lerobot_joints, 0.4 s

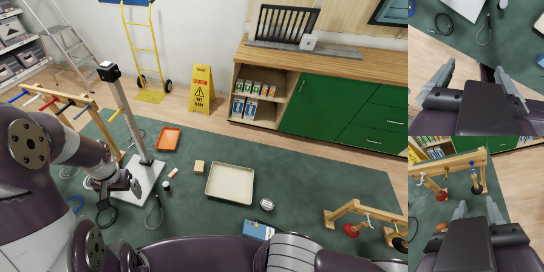R joints 113 65 5 71 -116 -64 43, 30 -716 218, 76 -29 -58, -35 -94 1, 46. L joints 16 1 11 138 0 30 -15, 285 251 316, 0 0 -100, 0 -100 0, 94. Torso joints 807. Base. Camera 17 -5 900, 66 -2 -75, -4 -100 0
{"right_j1.pos": 113.3, "right_j2.pos": 65.3, "right_j3.pos": 4.5, "right_j4.pos": 71.0, "right_j5.pos": -116.0, "right_j6.pos": -64.4, "right_j7.pos": 43.5, "right_grip.pos": 49, "left_j1.pos": 15.5, "left_j2.pos": 1.3, "left_j3.pos": 10.9, "left_j4.pos": 138.0, "left_j5.pos": -0.5, "left_j6.pos": 29.9, "left_j7.pos": -15.1, "left_grip.pos": 100, "t1.pos": 806.5, "forward.pos": 0.0, "left.pos": 0.0, "turn_left.pos": 0.0}

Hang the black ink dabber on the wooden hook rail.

{"done": true}
